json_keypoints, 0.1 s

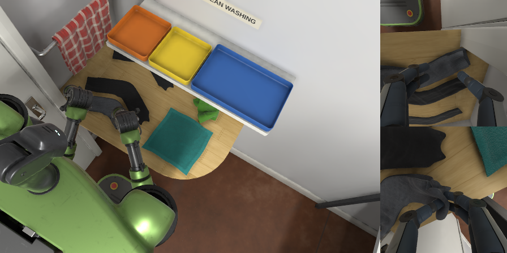R 374 129 76, 2 3 -100, -45 -89 -4, 0, tips 0 -6 141, 12 7 144, -12 8 144. L 358 352 102, 13 11 -98, 13 98 13, 53, tips 0 36 146, 12 -35 147, -12 -35 147. Base. Camera 67 -257 1284, 36 9 -93, 50 -86 11
{"right": {"points": [371.4, 125.0, 195.7, 378.7, 137.9, 76.2, 369.7, 120.1, 75.4], "thumb": [0.0, -6.1, 141.4], "index": [11.5, 7.4, 144.2], "middle": [-11.5, 8.1, 144.1]}, "left": {"points": [341.6, 339.2, 219.9, 362.5, 388.5, 106.4, 353.1, 316.4, 97.0], "thumb": [0.0, 35.7, 145.6], "index": [11.5, -35.1, 147.0], "middle": [-11.5, -34.5, 146.7]}, "base": [0.0, 0.0, 0.000]}

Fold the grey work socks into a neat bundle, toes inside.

{"right": {"points": [373.7, 123.0, 202.1, 380.5, 136.1, 82.6, 372.0, 118.0, 81.8], "thumb": [0.0, 14.8, 129.2], "index": [11.5, -9.8, 135.8], "middle": [-11.5, -9.9, 135.1]}, "left": {"points": [341.6, 339.0, 220.0, 362.4, 388.5, 106.5, 353.0, 316.1, 97.1], "thumb": [0.0, 35.8, 145.7], "index": [11.5, -35.1, 147.1], "middle": [-11.5, -34.9, 146.8]}, "base": [-0.2, -0.1, 0.000]}
